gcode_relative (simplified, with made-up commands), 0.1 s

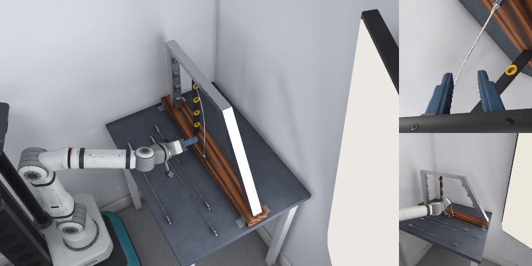R 594 -94 175, 94 19 -29, -34 61 -71, 30. Base. Camera 194 -910 1322, 30 56 -77, 88 -48 -1

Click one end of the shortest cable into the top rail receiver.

G91 G1 X-4.0 Y-10.5 Z-15.6 A4.0 B0.2 C0.1 S30.4
